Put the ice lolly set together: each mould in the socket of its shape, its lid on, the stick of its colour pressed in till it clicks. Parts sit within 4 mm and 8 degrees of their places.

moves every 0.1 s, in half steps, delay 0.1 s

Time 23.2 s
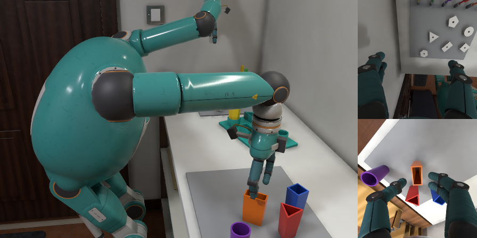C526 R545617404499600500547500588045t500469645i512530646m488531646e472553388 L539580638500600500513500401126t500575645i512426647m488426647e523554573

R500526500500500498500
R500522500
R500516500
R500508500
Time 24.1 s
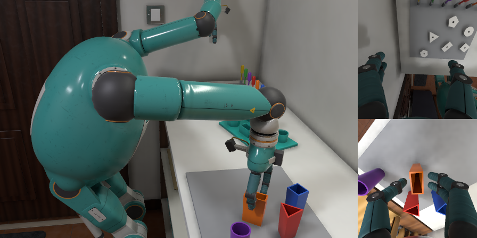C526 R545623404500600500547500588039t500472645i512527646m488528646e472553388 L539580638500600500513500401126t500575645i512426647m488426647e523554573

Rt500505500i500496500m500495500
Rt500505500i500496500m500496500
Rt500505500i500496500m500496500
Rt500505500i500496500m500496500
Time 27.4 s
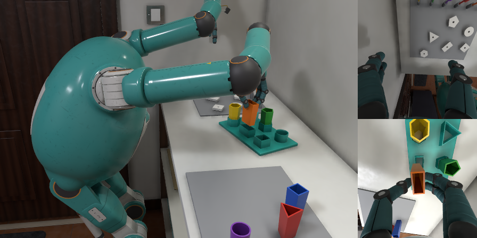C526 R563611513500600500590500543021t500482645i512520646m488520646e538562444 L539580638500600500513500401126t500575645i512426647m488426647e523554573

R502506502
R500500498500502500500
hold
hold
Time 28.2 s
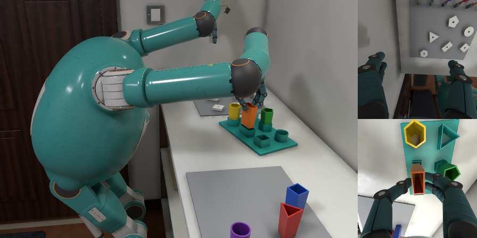C526 R562615514502600501591497542021t500482645i512520646m488520646e538564443 L539580638500600500513500401126t500575645i512426647m488426647e523554573

R498530500
R500528498
R500522500
R500518502
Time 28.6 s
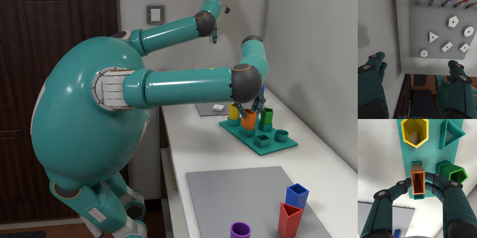C526 R562622514504600501591496542021t500482645i512520646m488520646e539567442 L539580638500600500513500401126t500575645i512426647m488426647e523554573

hold
R500502500
hold
hold
Rt500505499i500495499m500495499
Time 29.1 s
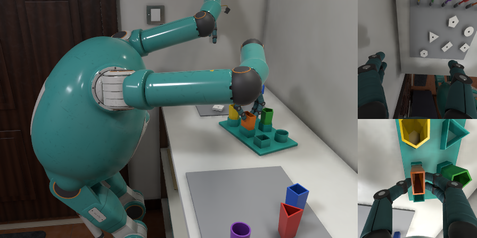C526 R562623514504600502591495542023t500481646i512521647m488521647e539568442 L539580638500600500513500401126t500575645i512426647m488426647e523554573

Rt500501500i500499500m500499500
R500500500t500499500i500502500m500502500
Rt500497500i500503500m500503500
R500498500t500496500i500504500m500504500
R500492500t500491500i500507500m500507500
R500462498t500487500i500510500m500510500e496472501
R501438490
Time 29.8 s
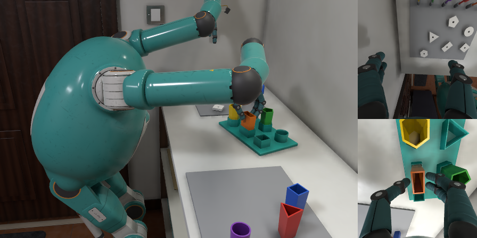C526 R562620514504600501591496542039t500472646i512528647m488528647e538566442 L539580638500600500512500401126t500575645i512426647m488426647e523554573

R504448456
R506474420500498502500
R509492400i500501500
R509500396500498502500
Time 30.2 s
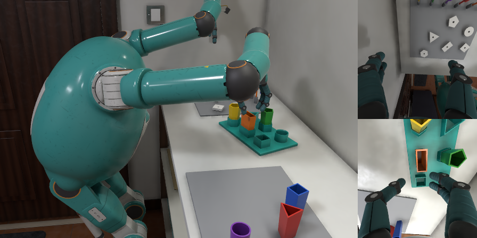C526 R563612499504600502590496542050t500466646i512533647m488533647e533563430 L539580638500600500513500401126t500575645i512426647m488426647e523554573

R509500398
R509502398498498502500e454498428
R509500396e451492434
R511500397500498502500e448492440
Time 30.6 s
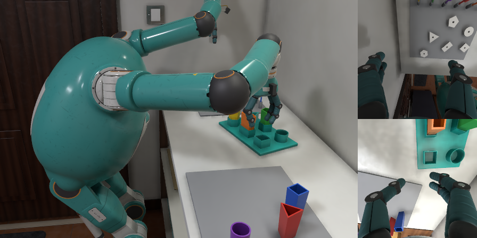C526 R565612476503600501590497544050t500466646i512533647m488533647e523562414 L539580638500600500513500401126t500575645i512426647m488426647e523554573

R511498397500498502500e449496446
R509500396498498502500e452500453
R509498396e454498459
R511498397500498500500e453496463
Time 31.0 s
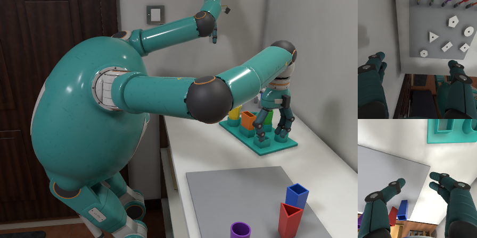C526 R567612453502600501589498545050t500466646i512533647m488533647e512561403 L539580638500600500513500401126t500575645i512426647m488426647e523554573

R509502396500498502500e454496467
R509498398
R511498399498498502500
R511500399
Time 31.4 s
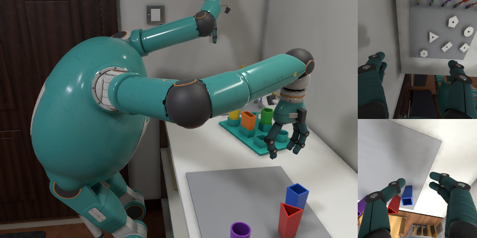C526 R569612431501600501589499547050t500466646i512533647m488533647e503561396 L539580638500600500512500401126t500575645i512426647m488426647e523554573

R511498400
R508502406500498500500
R505514436
R503522464
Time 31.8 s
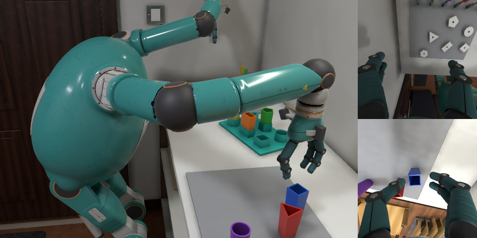C526 R571613412500600501588499548050t500466646i512533647m488533647e499561394 L539580638500600500512500401126t500575645i512426647m488426647e523554573

R502516484498500500500
hold
hold
R500500502
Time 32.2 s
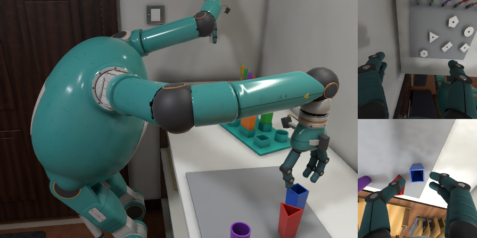C526 R571615409500600500588500548050t500466646i512533647m488533647e498562394 L539580638500600500513500401126t500575645i512426647m488426647e523554573

hold
hold
R502516500
R502532502500498502500
R502536502
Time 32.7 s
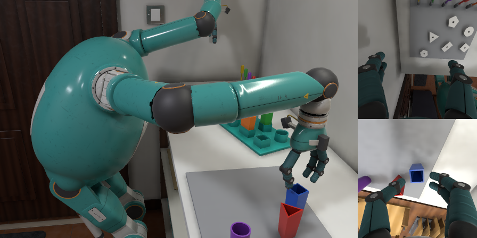C526 R571617410500600500588500548050t500466646i512533647m488533647e499562394 L539580638500600500513500401126t500575645i512426647m488426647e523554573

R500528500
R500522500
R500516500
R500508500
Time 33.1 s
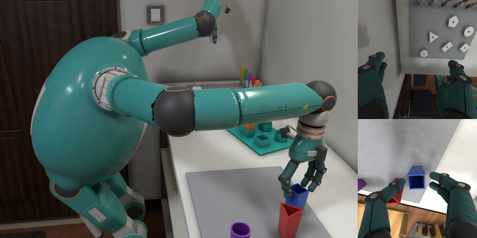C526 R571623410499600500587501548050t500466646i512533647m488533647e499564393 L539580638500600500512500401126t500575645i512426647m488426647e523554573

hold
R500500500
hold
Rt500504500i500496500m500496500
Rt500505500i500495500m500495500
Rt500505500i500495500m500495500
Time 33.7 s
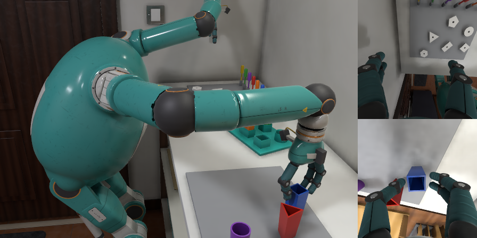C526 R571624410500600500587500548046t500468646i512531647m488531647e499564393 L539580638500600500513500401126t500575645i512426647m488426647e523554573

Rt500505500i500495500m500495500
Rt500505500i500495500m500495500
Rt500505500i500495500m500495500
Rt500505500i500495500m500495500
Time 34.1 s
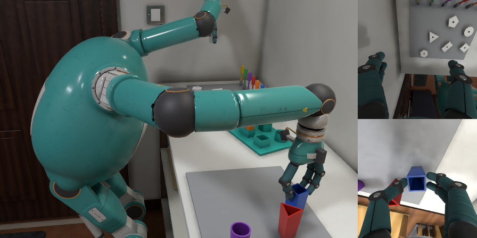C526 R571624410500600500587500548034t500474646i512525647m488525647e499564393 L539580638500600500513500401126t500575645i512426647m488426647e523554573

Rt500501500i500499500m500499500
Rt500505498i500497499m500497499
Rt500510497i500494498m500494498
R500498502t500513495i500491497m500491497
R500480512t500512496
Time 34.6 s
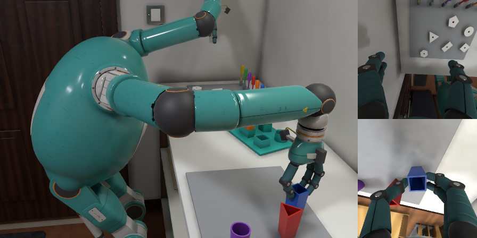C526 R571624410499600500587500548031t500476645i512524647m488524647e499564393 L539580638500600500513500401126t500575645i512426647m488426647e523554573

R500462528500502500500t500512496i500490497m500490497
R499466561
R499480589500502500500e526496516
R499486603500502500500e533496521
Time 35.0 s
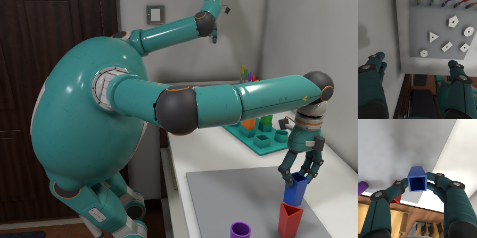C526 R571618419500600500588500548030t500476645i512524646m488523646e502563395 L539580638500600500513500401126t500575645i512426647m488426647e523554573

R499488603500502500500e539496526
R499488603500504500500
R499488603
R499488603500502500500
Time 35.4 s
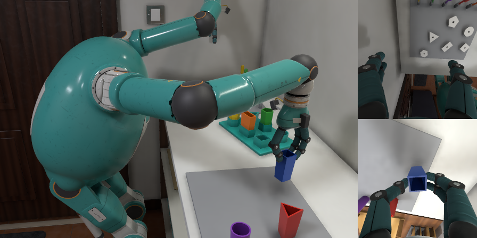C526 R571615442500600500589500545030t500476645i512524646m488523646e511562402 L539580638500600500513500401126t500575645i512426647m488426647e523554573

R501488603500502500500
R501488603500502500500
R499488603502502500500
R499488603502504500500e548494560
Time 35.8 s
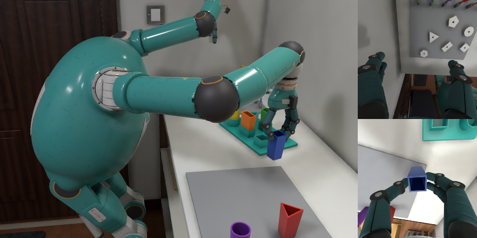C526 R571612465500600499590500544030t500476645i512524646m488523646e523563413 L539580638500600500513500401126t500575645i512426647m488426647e523554573

R499488601e545490565
R499488599500502500500
R501490591
R499508564500502500500
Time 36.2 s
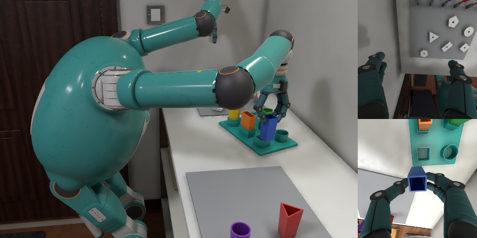C526 R571610488500600500591500542030t500476645i512524646m488523646e532562428 L539580638500600500513500401126t500575645i512426647m488426647e523554573

R499518536
R500516516
hold
hold
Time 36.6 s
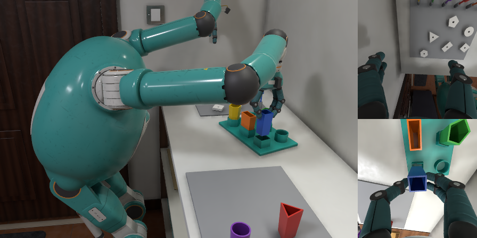C526 R571612495500600500591500541030t500476645i512524646m488523646e534563431 L539580638500600500512500401126t500575645i512426647m488426647e523554573

hold
hold
R500510498500500498500
R500522498503498496500
R500528500503498496500
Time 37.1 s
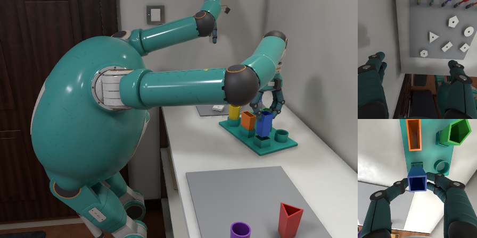C526 R571615495501600500591499542030t500476645i512524646m488523646e534565430 L539580638500600500513500401126t500575645i512426647m488426647e523554573

R502530500503498496500
R500530500
R500528500
R500524500
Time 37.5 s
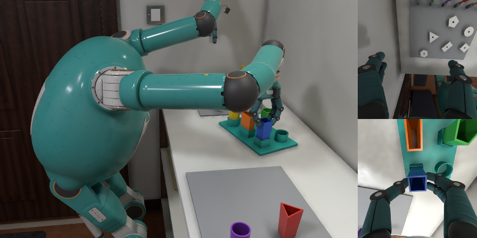C526 R572621495503600502590497543030t500476645i512524646m488523646e534568429 L539580638500600500513500401126t500575645i512426647m488426647e523554573

R500520500
hold
hold
R500504500
hold
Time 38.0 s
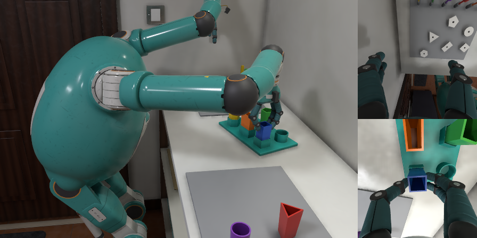C526 R572623495503600502590497543032t500475645i512525646m488525646e534569429 L539580638500600500513500401126t500575645i512426647m488426647e523554573

Rt500509497i500493498m500493498
R500502500t500503499i500498499m500498499
Rt500499500i500501500m500501500
R500500500t500498500i500502500m500502500
Rt500497500i500503500m500503500
R500498500t500496500i500504500m500504500
R500490500t500491500i500509500m500509500
R498460498t500492500e496476499
R496434489e491460495
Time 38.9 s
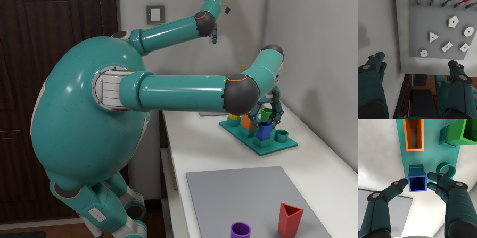C526 R571622495502600502590497543046t500468645i512531646m488531646e534567429 L539580638500600500512500401126t500575645i512426647m488426647e523554573

R484446455500502500500t500497500
R472476417500504500500
R465494398500504502500
R463500393500504502500
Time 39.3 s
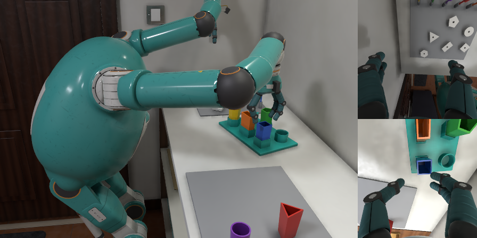C526 R567612482503600502591497541053t500464645i512535646m488535646e525562416 L539580638500600500512500401126t500575645i512426647m488426647e523554573

R465502394500504502500
R465502396500506502500
R465500396
R465500396498504502500
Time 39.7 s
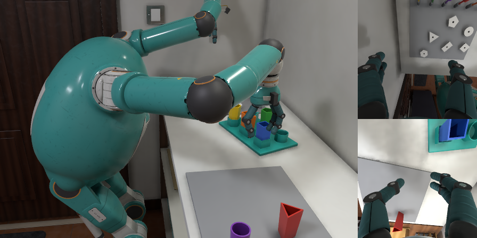C526 R559612459502600502593497538054t500464645i512535646m488535646e508561400 L539580638500600500513500401126t500575645i512426647m488426647e523554573

R465500398498504502500
R465500398500506502500
R465500396
R465498396500504502500
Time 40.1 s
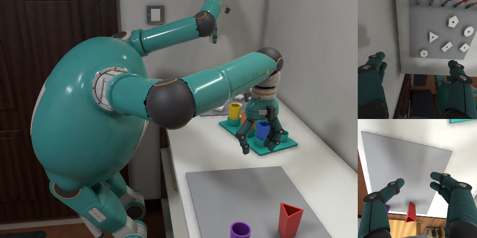C526 R551612436502600501594498535054t500464645i512535646m488535646e488557390 L539580638500600500513500401126t500575645i512426647m488426647e523554573

R465498396500506502500
R465500396
R465500396498504500500e428488491
R465500396498506502500
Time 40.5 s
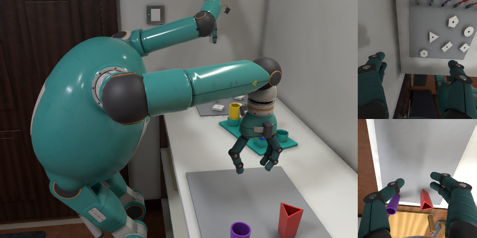C526 R543612413501600501595499532054t500464645i512535646m488535646e470553387 L539580638500600500513500401126t500575645i512426647m488426647e523554573

R465498396
R465500396500504502500
R466500400500504500500
R469502407498504500500
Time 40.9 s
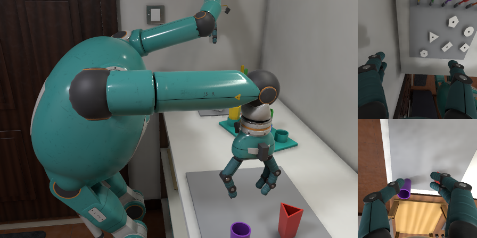C526 R535612390500600501596500528054t500464645i512535646m488535646e460551388 L539580638500600500513500401126t500575645i512426647m488426647e523554573

R478512432498504500500
R488522460
R494518483
hold
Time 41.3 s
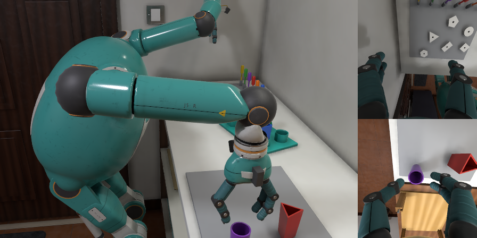C526 R531615377500600500596500526054t500464645i512535646m488535646e457551388 L539580638500600500513500401126t500575645i512426647m488426647e523554573

hold
R500500500
hold
hold
R500514500500502502500
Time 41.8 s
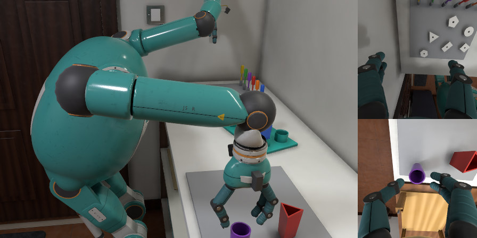C526 R531615377500600500596500526054t500464645i512535646m488535646e457551388 L539580638500600500513500401126t500575645i512426647m488426647e523554573

R500528500
R500530500
R500526502
R500522502e500508498
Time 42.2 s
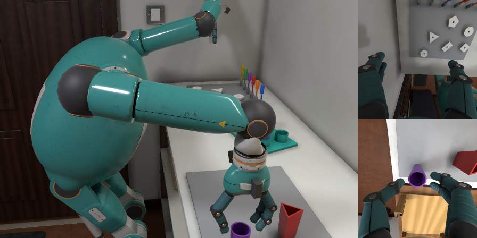C526 R531620377499600500597501526054t500464645i512535646m488535646e458551388 L539580638500600500513500401126t500575645i512426647m488426647e523554573

R500516500
R500508500
R500502500
hold
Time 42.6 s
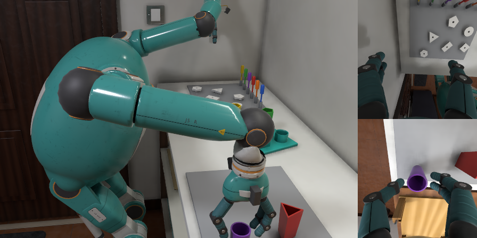C526 R531623377500600500597500526054t500464645i512535646m488535646e458552388 L539580638500600500512500401126t500575645i512426647m488426647e523554573

hold
Rt500504500i500495500m500495500
hold
Rt500505500
Rt500504500i500496500m500495500
Rt500504500i500496500
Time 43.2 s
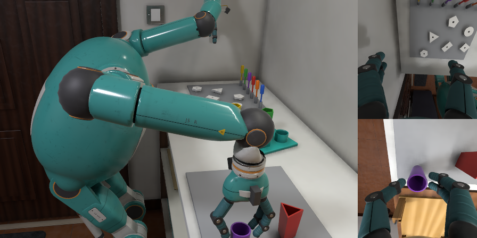C526 R531623377500600500597500526045t500468645i512530646m488530646e458552388 L539580638500600500513500401126t500575645i512426647m488426647e523554573

Rt500504500i500496500m500496500
Rt500504500i500496500m500496500
Rt500504500i500496500m500496500
Rt500499500i500496500m500501500
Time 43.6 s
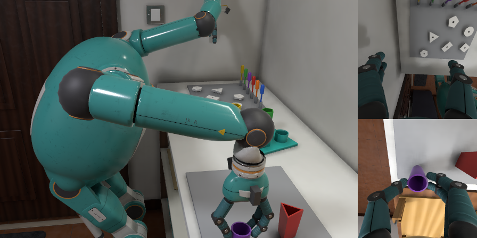C526 R531623377499600500597501526037t500472645i512526646m488526646e458552388 L539580638500600500513500401126t500575645i512426647m488426647e523554573

Rt500501500i500499500m500499500
Rt500507498i500497499m500495499
Rt500512497i500494498m500492498
R502484502t500509498i500495499m500494499
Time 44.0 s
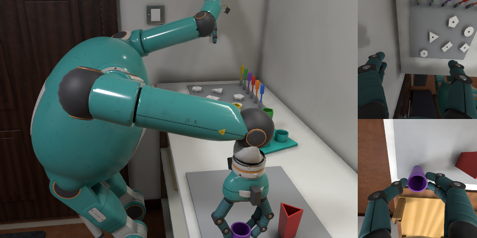C526 R531623377500600500597500526035t500473645i512525646m488525646e458552388 L539580638500600500513500401126t500575645i512426647m488426647e523554573

R503456507i500494498m500493498
R512442528
R526448558
R538462583t500509498i500494499
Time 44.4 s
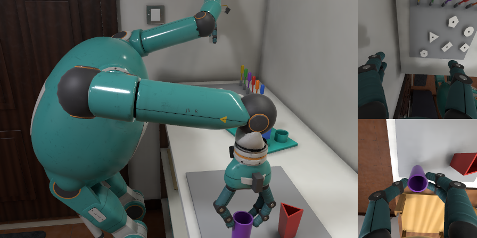C526 R533614382500600500597500525034t500473645i512524646m488525646e459551388 L539580638500600500512500401126t500575645i512426647m488426647e523554573

R544476596
R546486598
R546488600
R546488600i500493498m500492498
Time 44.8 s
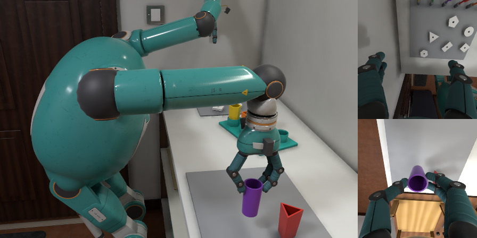C526 R543609402499600500597501526034t500474645i512524646m488525646e472553388 L539580638500600500513500401126t500575645i512426647m488426647e523554573

R546488598t500510497
R546488598
R544488598
R546486600e588512531
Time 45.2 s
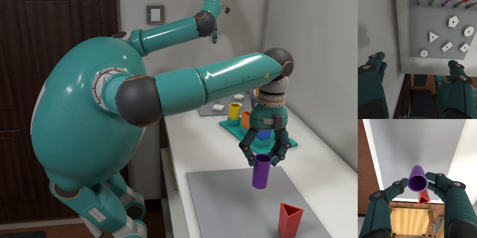C526 R553606424499600500597501525034t500474645i512524646m488525646e490558391 L539580638500600500513500401126t500575645i512426647m488426647e523554573

R546488598i500492498
R548486600t500511497m500491498
R546488598
R546488598
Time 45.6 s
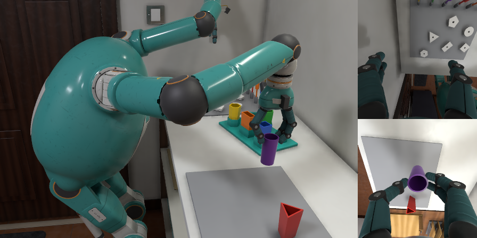C526 R563604446499600500597501525034t500474645i512524646m488525646e509560401 L539580638500600500513500401126t500575645i512426647m488426647e523554573

R546488598
R546488600
R546488602e567496581
R546488598e558490585
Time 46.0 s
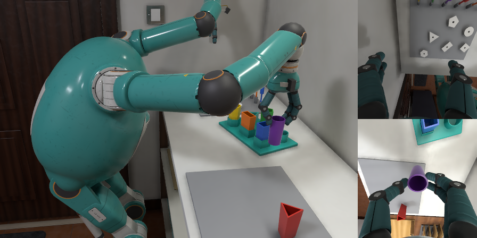C526 R573601468499600500597501525034t500474645i512524646m488525646e526560418 L539580638500600500512500401126t500575645i512426647m488426647e523554573

R546488598
R544492598500500498500
R546492600
R541514591
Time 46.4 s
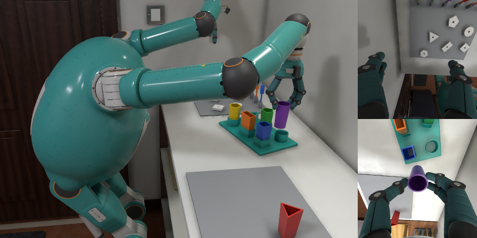C526 R584599489499600500597501525034t500474645i512524646m488525646e536559439 L539580638500600500513500401126t500575645i512426647m488426647e523554573

R534546574
R525564548
R513560522
R503540507e502512498
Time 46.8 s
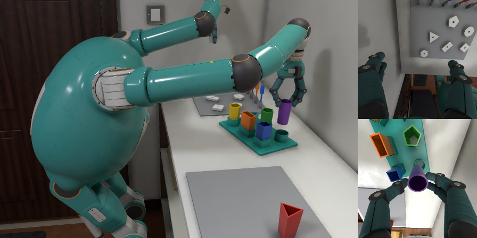C526 R590609503499600500597501525034t500474645i512524646m488525646e540565450 L539580638500600500513500401126t500575645i512426647m488426647e523554573

hold
hold
R500500500
hold
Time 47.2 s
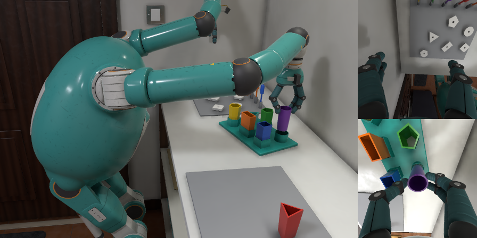C526 R590612504500600500597500526034t500474645i512524646m488525646e540565450 L539580638500600500513500401126t500575645i512426647m488426647e523554573

hold
hold
R502510498
R502520498
R502528498
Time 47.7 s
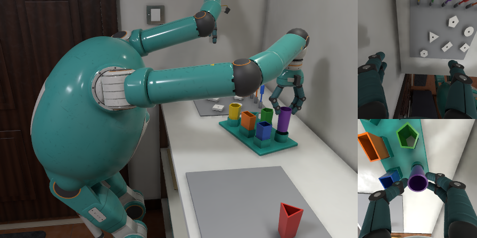C526 R590615503500600500597500525034t500474645i512524646m488525646e540566449 L539580638500600500513500401126t500575645i512426647m488426647e523554573

R500530500
R500530502
R500528500
R500524500
